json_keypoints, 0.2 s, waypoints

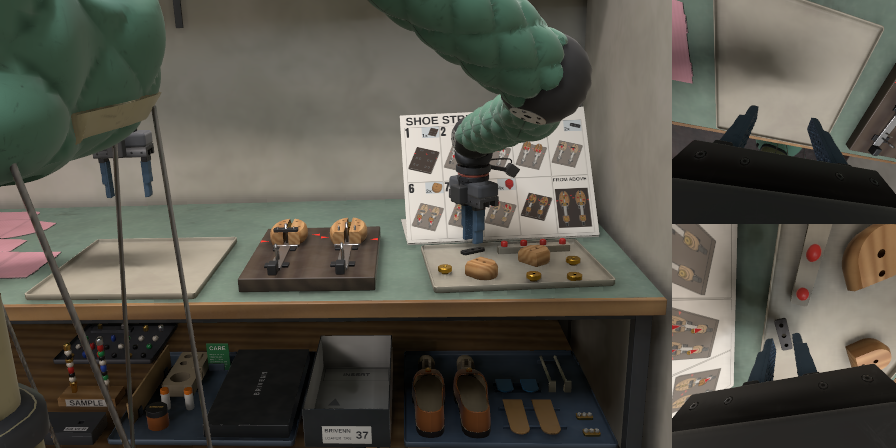R 896 -324 41, 0 0 -100, -68 -73 0, 25. L 626 326 173, 0 0 -100, 30 -95 0, 70. Base. Camera -509 -623 507, 88 38 -29, 38 -92 -5
{"right": {"points": [895.9, -324.0, 160.9, 911.2, -307.3, 40.9, 880.8, -340.1, 40.8]}, "left": {"points": [626.3, 326.0, 292.6, 639.6, 282.8, 172.7, 612.6, 368.7, 172.5]}, "base": [0.0, 0.0, 0.000]}

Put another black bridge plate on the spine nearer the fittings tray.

{"right": {"points": [896.1, -323.5, 142.9, 911.3, -307.4, 22.8, 880.7, -340.0, 22.9]}, "left": {"points": [626.0, 325.4, 293.2, 639.6, 282.4, 173.3, 612.6, 368.3, 173.2]}, "base": [0.1, -0.1, -0.001]}
